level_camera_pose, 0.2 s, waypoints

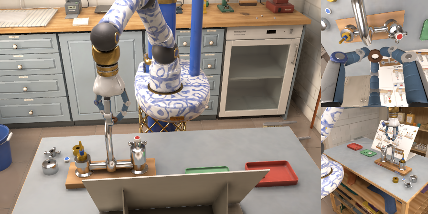R -151 543 857, 0 100 -1, 84 0 -55, 25, tips 0 -20 146, 18 10 146, -18 10 146. Base. Camera 1616, 0 51 86, 100 1 0
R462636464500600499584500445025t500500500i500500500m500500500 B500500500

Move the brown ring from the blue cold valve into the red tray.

R475637464500600500582500442009t500507497i492496496m509494496
